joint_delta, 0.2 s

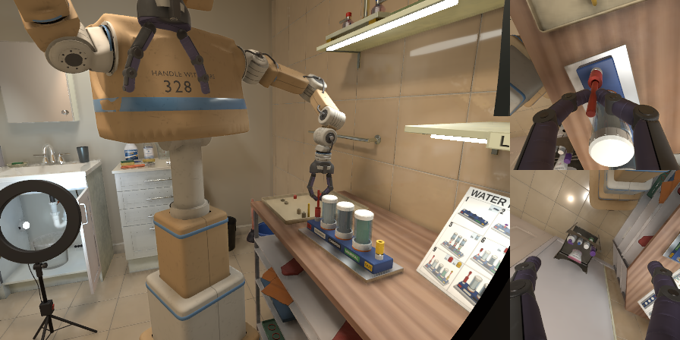R joints 134 27 -95 120 -83 41 93, 293 -186 1331, 0 0 -100, 0 100 0, 126, tips 0 -74 146, 0 74 147. L joints 43 76 -83 108 -57 -18 -15, 211 445 944, -5 -4 -100, 64 76 -6, 2, tips 0 8 145, 0 -11 146. Torso joints 717. Base. Camera 765 -442 1286, -70 68 -22, 70 71 -2

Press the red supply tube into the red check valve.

Ri500500500 L490491495486516497490498t500472481i500542469 B500500500
